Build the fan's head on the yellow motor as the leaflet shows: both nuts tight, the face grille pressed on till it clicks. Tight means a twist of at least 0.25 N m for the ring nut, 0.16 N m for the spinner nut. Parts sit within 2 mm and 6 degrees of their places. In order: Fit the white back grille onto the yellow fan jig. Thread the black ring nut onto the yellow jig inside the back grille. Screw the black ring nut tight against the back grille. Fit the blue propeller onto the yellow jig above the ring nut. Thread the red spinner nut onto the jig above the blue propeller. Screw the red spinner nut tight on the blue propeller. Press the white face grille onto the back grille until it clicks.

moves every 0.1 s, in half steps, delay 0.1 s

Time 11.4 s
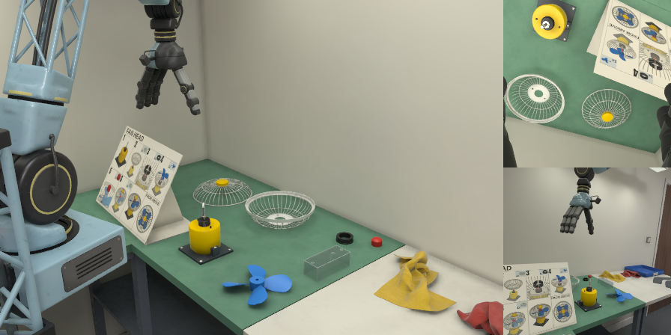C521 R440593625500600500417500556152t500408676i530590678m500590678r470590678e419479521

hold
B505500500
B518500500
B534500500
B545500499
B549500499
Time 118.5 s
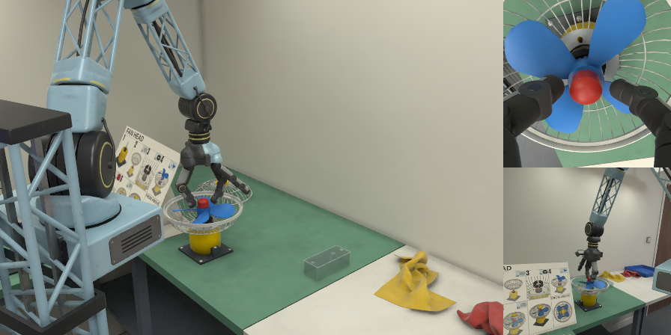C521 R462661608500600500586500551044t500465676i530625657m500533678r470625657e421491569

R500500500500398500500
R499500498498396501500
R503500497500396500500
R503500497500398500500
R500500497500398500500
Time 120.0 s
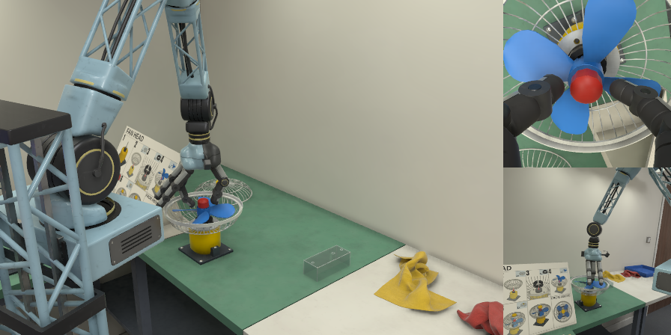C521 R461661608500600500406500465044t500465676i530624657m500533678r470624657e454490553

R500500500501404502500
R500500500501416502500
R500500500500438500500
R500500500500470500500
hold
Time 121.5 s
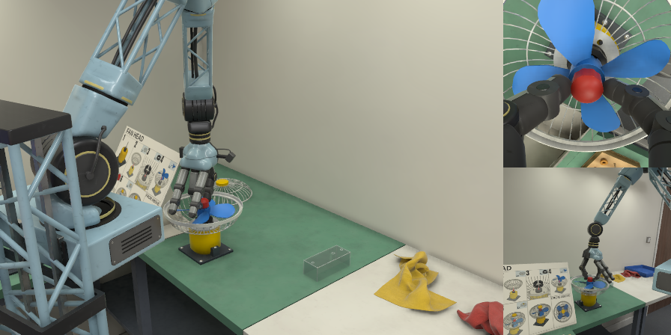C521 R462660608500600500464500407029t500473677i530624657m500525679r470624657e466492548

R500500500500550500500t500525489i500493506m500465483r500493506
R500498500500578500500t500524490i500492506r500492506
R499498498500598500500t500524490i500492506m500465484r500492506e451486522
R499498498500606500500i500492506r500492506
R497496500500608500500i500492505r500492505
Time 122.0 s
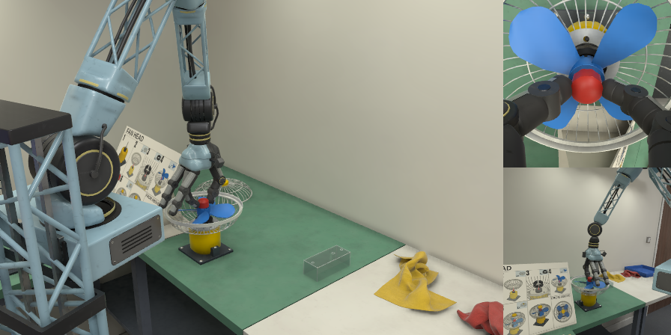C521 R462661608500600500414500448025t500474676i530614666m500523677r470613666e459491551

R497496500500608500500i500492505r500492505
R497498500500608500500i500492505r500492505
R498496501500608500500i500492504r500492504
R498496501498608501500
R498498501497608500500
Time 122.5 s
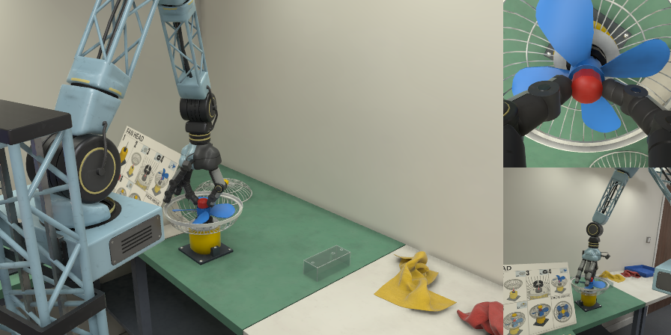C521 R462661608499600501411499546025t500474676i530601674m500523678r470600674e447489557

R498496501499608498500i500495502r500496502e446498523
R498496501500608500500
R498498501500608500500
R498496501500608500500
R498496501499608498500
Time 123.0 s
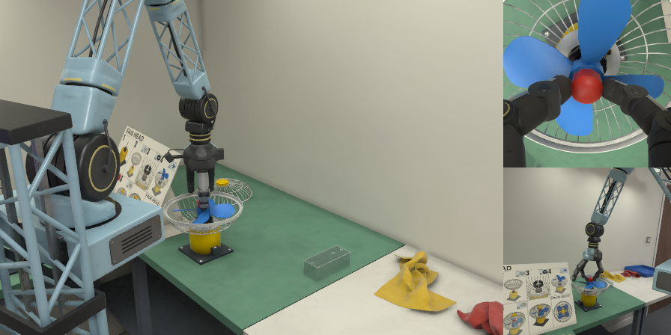C521 R462661608499600500494500600025t500474676i530595676m500523678r470595676e436489562

R500498500499608498500
R500496500500608500500e446506523
R500496500500608500500
R500498500500608500500
R500496500500608500500
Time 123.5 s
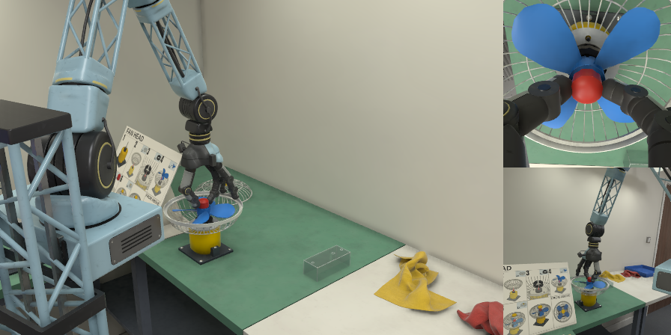C521 R462661608500600500582500557025t500474676i530595676m500523678r470595676e423490568

R500496500500608500500
R500498500500606500500
R500496500500602500500
R500496500500590500500
R500498500500578500500
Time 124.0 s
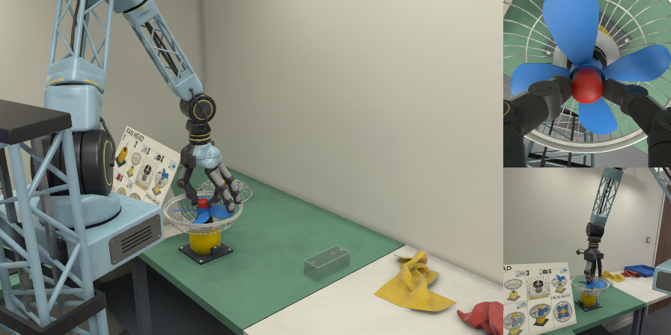C521 R462661608500600500593500462025t500474676i530595676m500523678r470595676e411494574

R500496500500570500500e460518517
R502496499500566500500
R500496500500560500500
R502496499501554502500
R502496499501548502500
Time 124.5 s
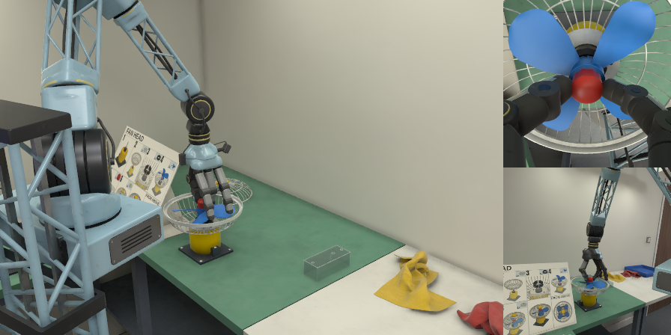C521 R461661608500600500552500415025t500475676i530595676m500523678r470595676e400498578

R502496499500544500500
R500496500500538500500
R502496499500534500500
R502496499500534500500e478510508
R500496500500532500500
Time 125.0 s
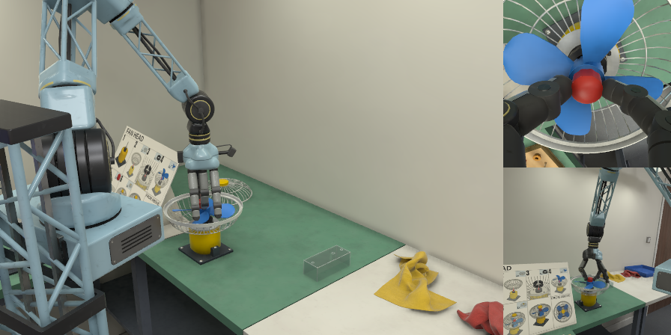C521 R461661608500600500517500401025t500474676i530595676m500523678r470595676e395501581

R500496500500524500500
R502496499500516500500
R502496499502512499500
R500500500500496500500
hold
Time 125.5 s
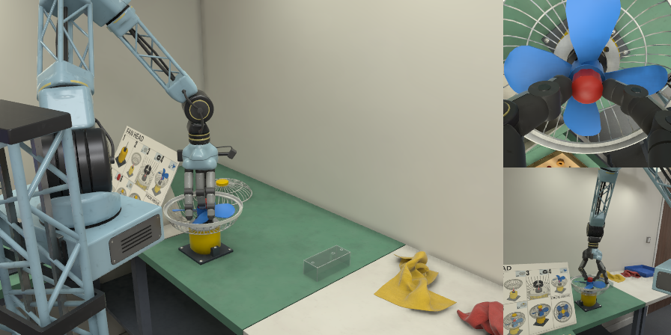C521 R461661608500600500501500400025t500475676i530595676m500523678r470595676e392503582

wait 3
Rt500512496m500481493
Rt500499500m500499500
Rm500501500
hold
Rt500500499
Rt500499500m500500499
Rt500495500i500502499m500504500r500502499
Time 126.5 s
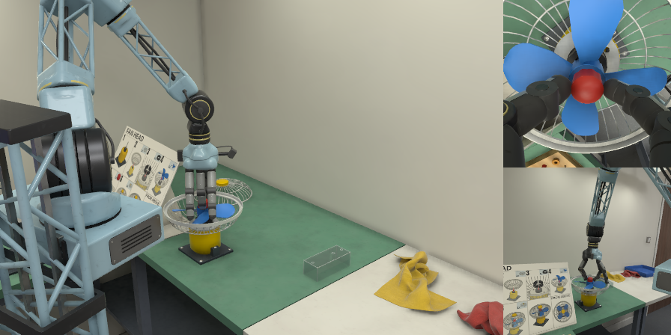C521 R461661608500600499504499400030t500472676i530595676m500525678r470595676e392503582

Rt500491500i500515492m500509500r500515492
Rt500490500i500517491m500510500r500522487
Rt500494500i500516490m500506500r500521486
Ri500515489r500513490
Ri500512491r500509493
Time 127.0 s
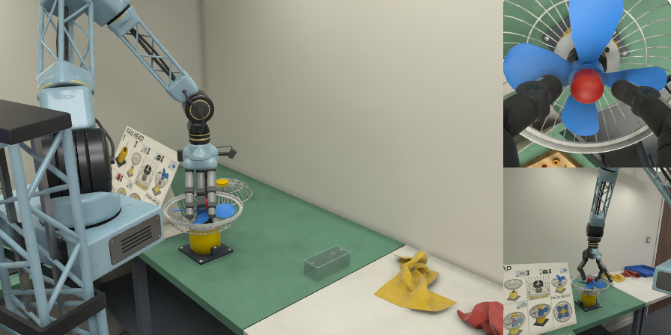C521 R461661608500600499504499400049t500463676i530613666m500535678r470617663e392503582

R500486500i500509493
R500460500r500503497
R500446497r500501499
R500446497
R500462500500500500500
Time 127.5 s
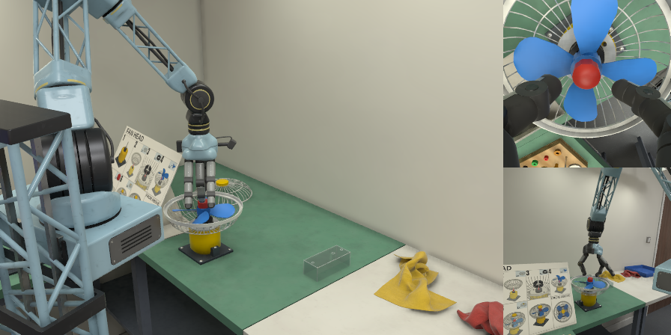C521 R461653607500600500504500400049t500463676i530624658m500535678r470624657e390499577

R498482501
hold
hold
hold
Rt500497501m500503501
Rt500484505m500516504
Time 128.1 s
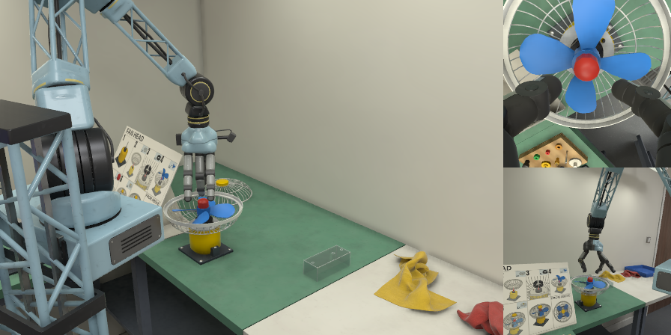C521 R461649608500600500504500400049t500463676i530624657m500535678r470625657e389497574

Rt500464505m500535504
Rt500452500m500546500
Rt500463497m500538496
Rt500480496
Rt500488495
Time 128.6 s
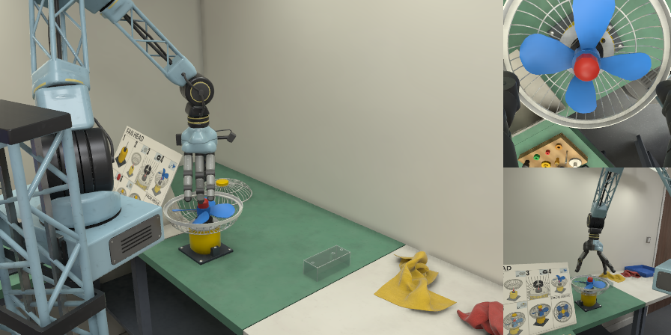C521 R461649608500600500504500400147t500416679i530624657m500586680r470625657e389497574

Rt500493497
hold
R513496507t500501499m500497499
R536490522t500506500m500494500
R556488550501498502500t500509500m500491500
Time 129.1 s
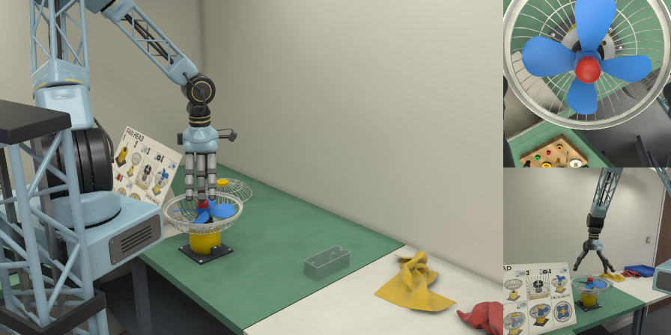C521 R463648609500600500504500400152t500410676i530624657m500587678r470625657e389497574

R564490580501496502500t500510500m500491500e526538551
R559496602500496500500t500510500m500490500
R544504616502496499500t500508499m500490499
R529510623502496499500t500507499m500490499
R518516624502494499500t500506500m500490500
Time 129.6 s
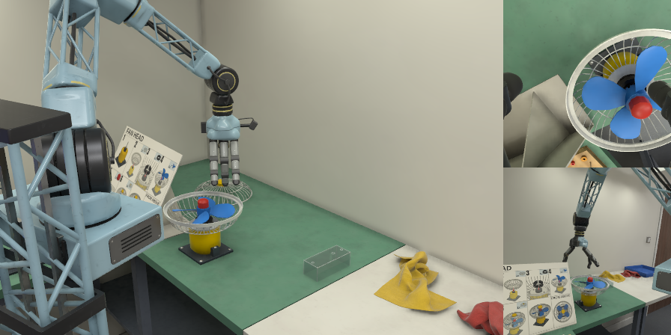C521 R478647634500600500507500400123t500424676i530624657m500571678r470625657e396508588

R507520627t500506500m500490500e510568554
R499524627503496500500t500507500m500489500e510570551
R493526626503494500500t500508500m500489500e513570548
R489530624504494499500t500509500m500489500e516572546
R485534622504494499500t500509500m500488498e515576544
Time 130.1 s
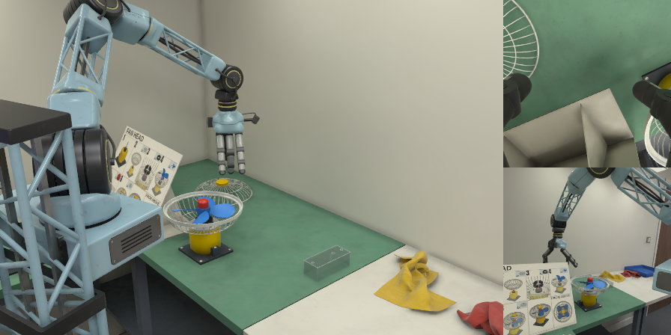C521 R478653668500600499512499401098t500434676i530624657m500555678r470625657e399527603

R481536623503496500500t500509500m500488493
R480538622503496500500t500509500m500489488
R478542620503496500500t500509500m500495493
R476546611504496499500t500509500m500497494
R476548598506496501500t500509496
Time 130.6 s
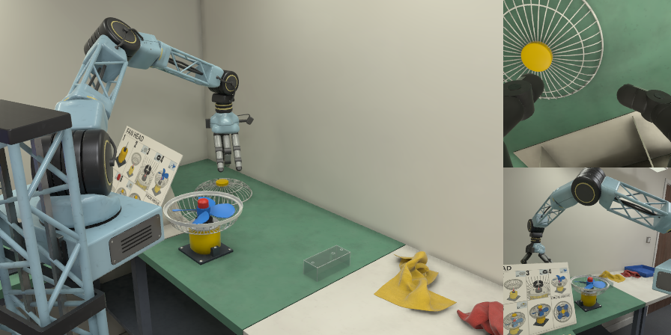C521 R473664700500600498516498401070t500446676i530624657m500539668r470625657e406551615

R480546575t500510490
R487544551504498502500t500510488
R493532529t500507500i500498501m500493498r500498502
R496514511t500499501i500501499m500500499r500500499
Rt500501496m500502500r500500499
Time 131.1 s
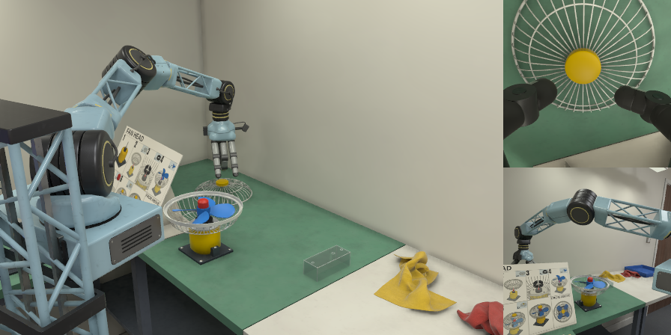C521 R470675715500600499518499402051t500459669i530623658m500534664r470624658e414570620

Rt500504497i500500501m500495499r500499501
Rt500511496i500493506m500484495r500496503
R501512502t500500497i500499500m500501500r500501500
R498532504t500497497i500503497m500508502
R497552505i500503497
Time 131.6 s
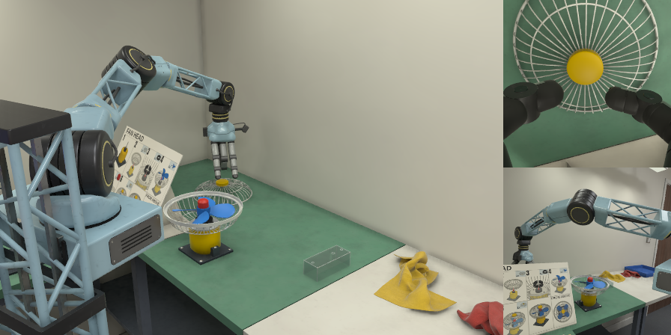C521 R469676715500600500518501402041t500465663i530618663m500530663r470624658e414570620

R498562504i500503497e502546506
R498554501i500503497
R499542498i500507494
R500524500t500500499
R500510500t500499500
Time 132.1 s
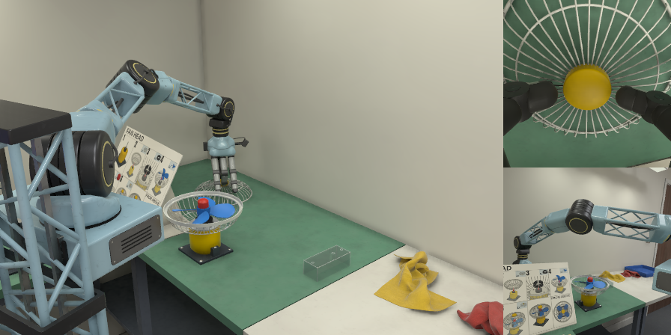C521 R469690716500600500518500402053t500461663i530620662m500537664r470624658e416580621

Ri500504496
hold
Ri500503497
Rt500504496i500503497m500497496
Rt500506496m500495496
R500500500500498500500t500505496
Rm500496499
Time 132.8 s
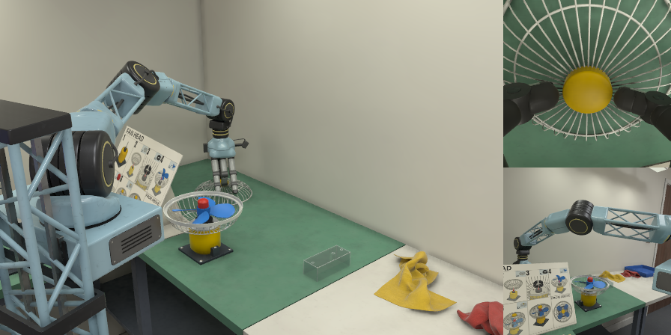C521 R469690716500600500518501402048t500463660i530621660m500534661r470624658e416581621

Rm500495499
Rt500501500m500495499
Rt500502501m500499500
R500498500500498500500t500504500m500501500
Rt500506500
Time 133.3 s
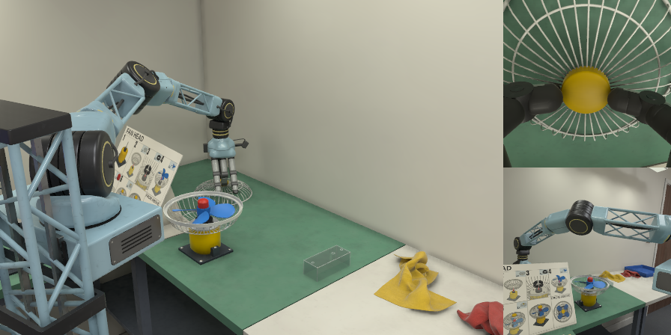C521 R469690716500600500519500402039t500466658i530621661m500529660r470624658e416581621

hold
Rt500499500m500499500
Rt500502499i500502498m500493498r500499500
Rt500504498i500499501m500489496r500496503
R502488499t500504498i500497502m500492497r500495504
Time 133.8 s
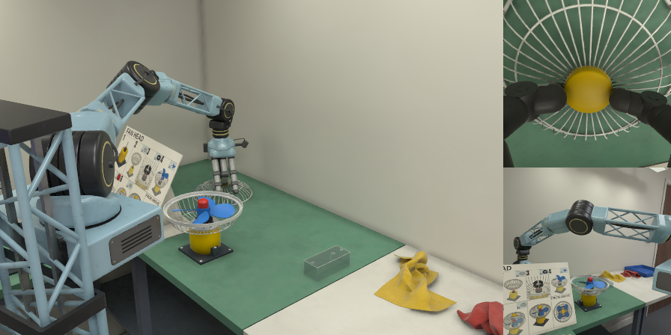C521 R469690716500600500520500402037t500469658i530620661m500530660r470623659e416581621

R502468496t500505498i500497502m500491497r500497502
R509438482i500497502m500490497r500499500
R523416458499502498500t500506497i500493505m500490496r500501499
R536408433t500507497i500492505m500489496r500502498
R543412417500502500500t500508497i500492505m500488495r500502498e477398478
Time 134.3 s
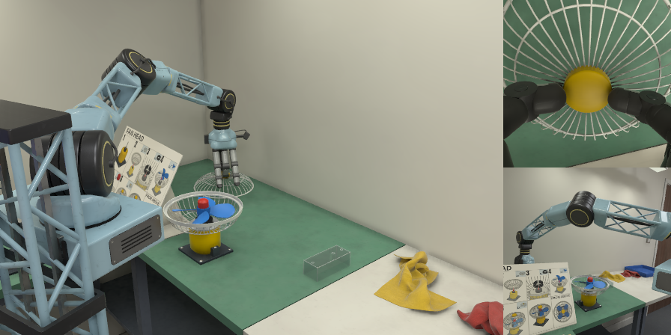C521 R471679712500600500519500402037t500469658i530615665m500529660r470610669e413570620

R544420408500504500500i500493504m500487495r500502498e477402472
R544428401t500509496i500492504m500486494r500503498e483410470
R543434397497504500500i500492504m500485494r500503498
R542436392t500510495i500493504
R539440389497504500500i500495503m500484493r500501499
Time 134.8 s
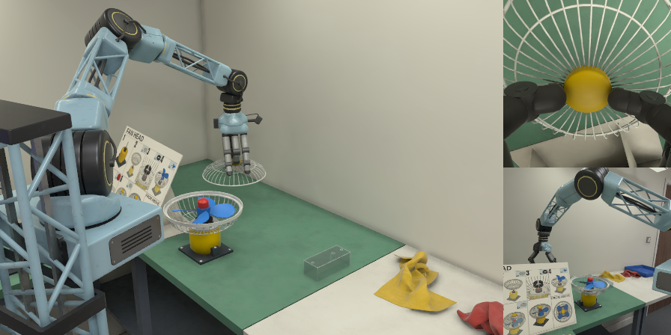C521 R482658687500600501517501401037t500469659i530602673m500529660r470607671e408543611

R534444386497504500500
R527448383497504500500i500497501
R523452382497504500500e488432456
R513458379497504500500
R501464376497504500500
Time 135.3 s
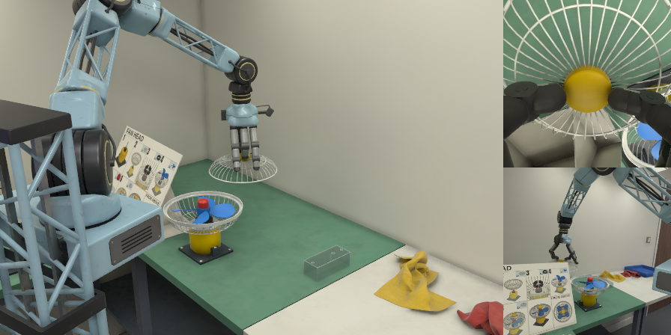C521 R491644656500600501513501401037t500469658i530595676m500529660r470604673e406520599

R487470375497504500500
R471478377497504500500
R450492386e461444442
R429504398497502500500
R415514417497504500500
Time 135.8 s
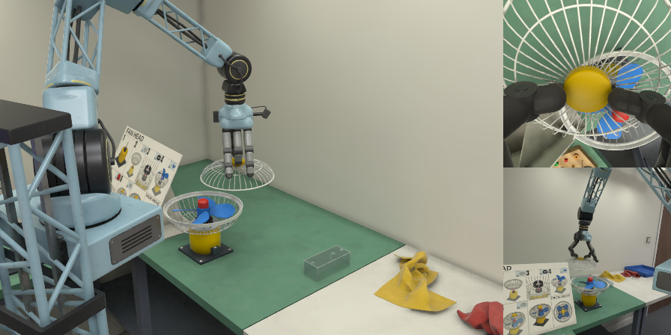C521 R485638624500600501510501401037t500469658i530595676m500529660r470604673e400502582

R411522438
R422524457
R437520473
R460512486
R483506495
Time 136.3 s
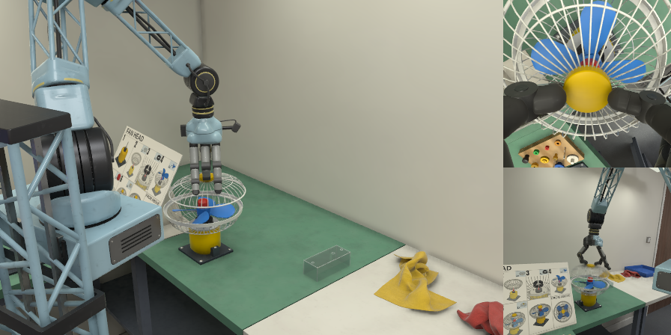C521 R464643608501600501508501400037t500469658i530595676m500529660r470604673e389493570

hold
hold
hold
R500518500
R500536500503502500500
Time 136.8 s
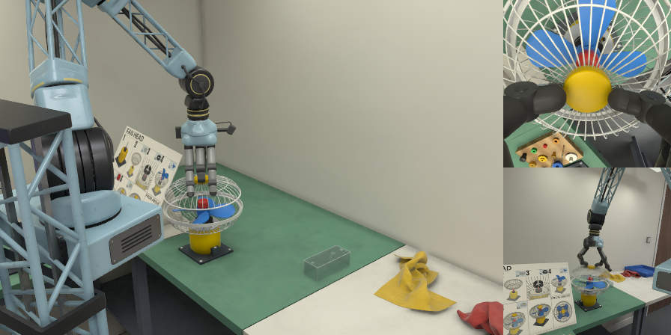C521 R462644608500600500508500400037t500469658i530595676m500529660r470604673e388494570

R500538500
R500528500e505516519
R499516498
hold
R502498499
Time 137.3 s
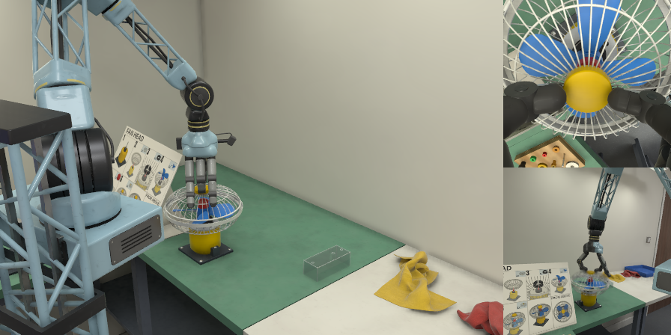C521 R461652608500600501507501400037t500469658i530595676m500529660r470604673e390497575

hold
hold
hold
R500502500
R500504500
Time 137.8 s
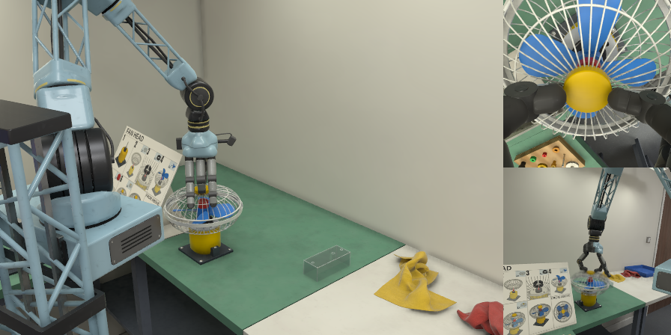C521 R461652608500600501508501400037t500469658i530595676m500529660r470604673e390497575

R500508500
R502508499
R502508499
R500508500
R499508498
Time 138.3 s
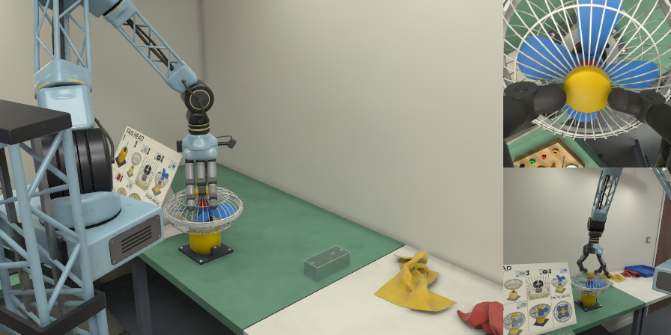C521 R462654608500600501508501400037t500469658i530595676m500529660r470604673e391498576

R499508498
R500506500
R500498500
hold
hold
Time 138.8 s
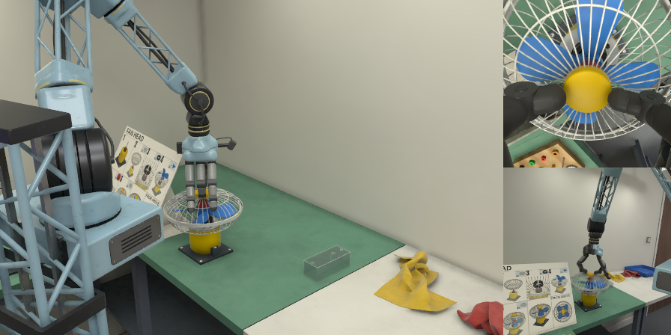C521 R461655608500600501507501400037t500469658i530595676m500529660r470604673e392499577

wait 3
R500502500t500512494m500482492
R500506500t500514493m500479490
R500508500t500515493m500478490r500504497
R500512500
R500516500i500499501
R500518500
R500520500
R500520500
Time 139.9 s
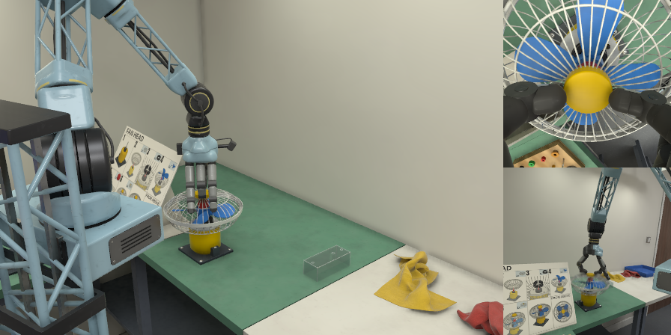C521 R462656608500600502508502400037t500469658i530595676m500530659r470602674e392499578

R499520498
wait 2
R500514500
R500508500
R500504500
R500500500
R500498500
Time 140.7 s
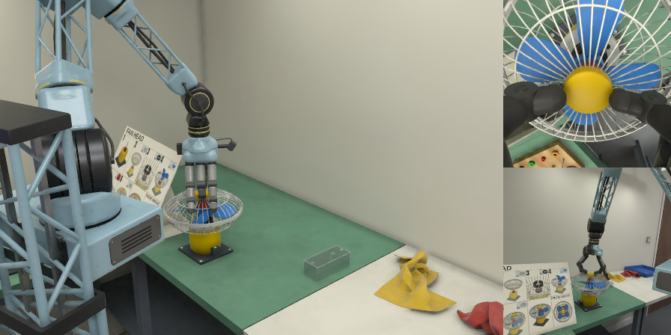C521 R462656608500600501508501400037t500469658i530594677m500530659r470602674e392499577

R500496500
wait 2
Rt500511495m500482492r500505497
Rt500504499m500494498r500502499
Rt500499500m500501500r500501500
Rr500499500
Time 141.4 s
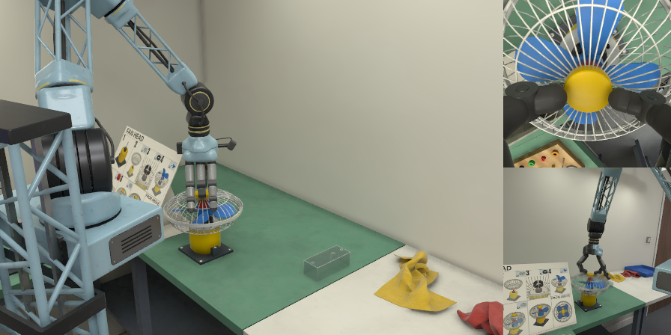C521 R462655608500600501508501400037t500470659i530594677m500530661r470603674e392499577

Rt500498500
Rt500497500i500506497m500502500r500503498
Rt500494500i500517491m500505501r500513492
Rt500491505i500520489m500508506r500516489
Ri500518489
